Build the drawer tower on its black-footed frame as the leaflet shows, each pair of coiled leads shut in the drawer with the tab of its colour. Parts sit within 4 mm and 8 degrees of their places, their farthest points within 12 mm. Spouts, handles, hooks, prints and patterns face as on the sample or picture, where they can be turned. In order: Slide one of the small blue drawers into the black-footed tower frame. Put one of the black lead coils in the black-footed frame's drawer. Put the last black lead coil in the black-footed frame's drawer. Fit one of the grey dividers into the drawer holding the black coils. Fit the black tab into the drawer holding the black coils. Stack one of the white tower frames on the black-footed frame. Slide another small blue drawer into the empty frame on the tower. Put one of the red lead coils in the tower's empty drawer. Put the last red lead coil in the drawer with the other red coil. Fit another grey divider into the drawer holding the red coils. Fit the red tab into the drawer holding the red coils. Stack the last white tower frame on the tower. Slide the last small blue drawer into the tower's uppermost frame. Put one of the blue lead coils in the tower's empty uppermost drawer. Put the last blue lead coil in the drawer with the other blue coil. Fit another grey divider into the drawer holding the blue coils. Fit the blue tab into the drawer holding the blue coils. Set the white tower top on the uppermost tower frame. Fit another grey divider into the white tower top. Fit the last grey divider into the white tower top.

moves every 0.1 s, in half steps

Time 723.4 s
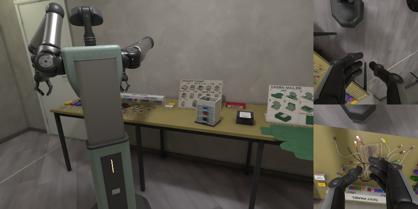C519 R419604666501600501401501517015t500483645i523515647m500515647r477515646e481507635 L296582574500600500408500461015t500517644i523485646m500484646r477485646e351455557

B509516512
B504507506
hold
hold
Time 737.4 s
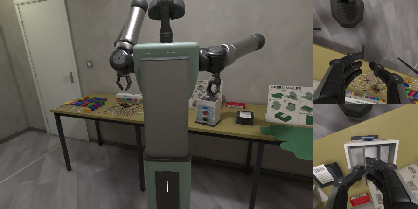C519 R604605604491599508421488560000t500492644i523507646m500506646r477506646e641510534 L438582584500600500400500510015t500517644i523485646m500484646r477485646e477455543

hold
R496500498
R496502500
R496504500
R496506500
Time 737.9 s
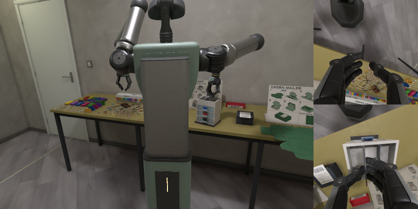C519 R604606604491599508421488560000t500492644i523507646m500506646r477506646e641511535 L438582584500600500400500510015t500517644i523485646m500484646r477485646e477455543

R496506498
R499504497
hold
hold
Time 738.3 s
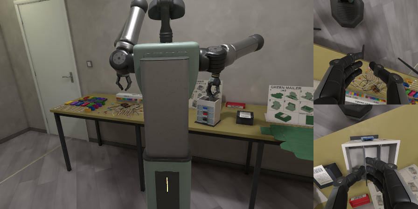C519 R604607604491599508421488560000t500492644i523507646m500506646r477506646e641511535 L438582584500600500400500510015t500517644i523485646m500484646r477485646e477455543

hold
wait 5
R498500495
hold
R499498497
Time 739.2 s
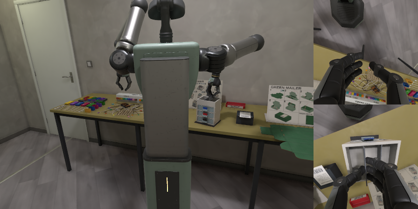C519 R604608604491599508421488560000t500492644i523507646m500506646r477506646e641512535 L438582584500600500400500510015t500517644i523485646m500484646r477485646e477455543

hold
hold
R497502497498502499500
R499506497
R499508497
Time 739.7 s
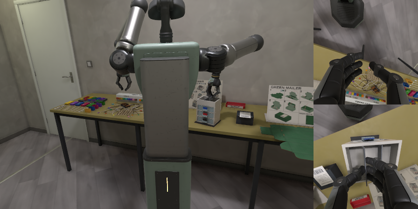C519 R604609604492599508421489561000t500492644i523507646m500506646r477506646e641512536 L438582584500600500400500510015t500517644i523485646m500484646r477485646e477455543

R499506497t500523487m500485493r500485493
hold
R499500497
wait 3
R497508497
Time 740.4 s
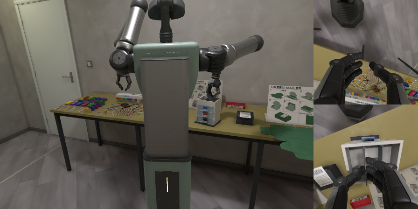C519 R604609604492599507421489561000t500492644i523507646m500506646r477506646e641512536 L438582584500600500400500510015t500517644i523485646m500484646r477485646e477455543

R496520498
R498526499
R499524497
R499518497501500498500
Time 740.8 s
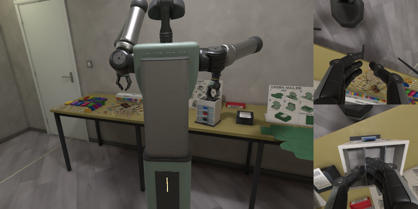C519 R604614604492599507421489561000t500492644i523507646m500506646r477506646e640515537 L438582584500600500400500510015t500517644i523485646m500484646r477485646e477455543

R499514497
hold
hold
hold
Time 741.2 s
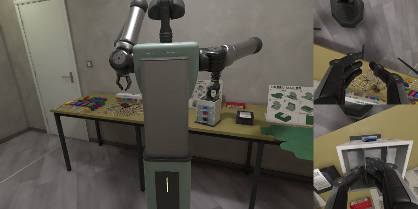C519 R604616604492599508421489561000t500492644i523507646m500506646r477506646e640515537 L438582584500600500400500510015t500517644i523485646m500484646r477485646e477455543

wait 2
Rt500518491i500489495m500489495r500489495
R499500497t500506497i500496498m500496498r500496498
Rt500499500i500501500m500501500r500501500
hold
R499498497t500499500i500501500m500501500r500501500
hold
R498490499t500497500i500503500m500503500r500503500e497490503
R496480498t500493500i500507500m500507500r500508500
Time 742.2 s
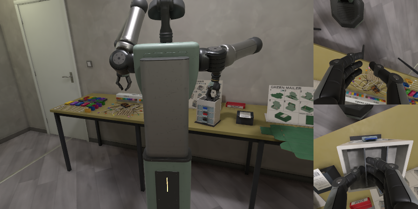C519 R604615604492599508421489561002t500489645i523509646m500509646r477509647e640515537 L438582584500600500400500510015t500517644i523485646m500484646r477485646e477455543

R495466496498500499500t500493500i500507500m500507500r500508500
R490458492497500497500t500495500i500504500m500505500r500505500
R485460485495502491500t500498500
R479468478492504488500
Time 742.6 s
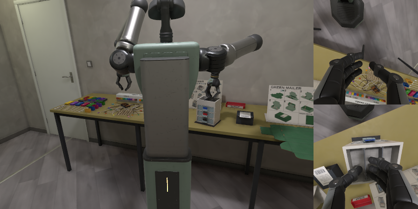C519 R603608602495600506422493562015t500483645i523515646m500515646r477516646e639511537 L438582584500600500400500510015t500517644i523485646m500484646r477485646e477455543

R479476478491502490500
R485482485492502492500
R492490492
hold
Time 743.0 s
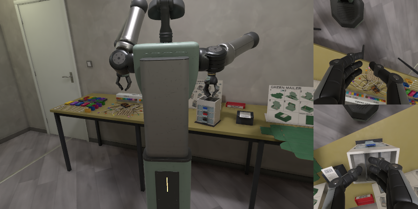C519 R600604599501600501422500563015t500483645i523515646m500516646r477516646e636508540 L438582584500600500400500510015t500517644i523485646m500484646r477485646e477455543

hold
hold
hold
hold
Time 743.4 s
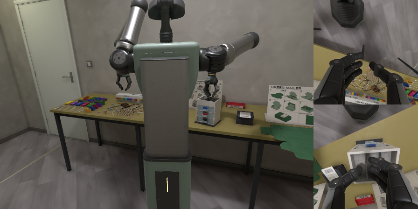C519 R600604599501600500422500563015t500483645i523515646m500516646r477516646e636508540 L438582584500600500400500510015t500517644i523485646m500484646r477485646e477455543

R485498485t500496500i500504500m500504500r500504500
R470498473t500492500i500508500m500507500r500508500
R453498457t500489500i500511500m500510500r500510500e497494501
R439502443t500488500i500512500m500511500r500511500e497496503
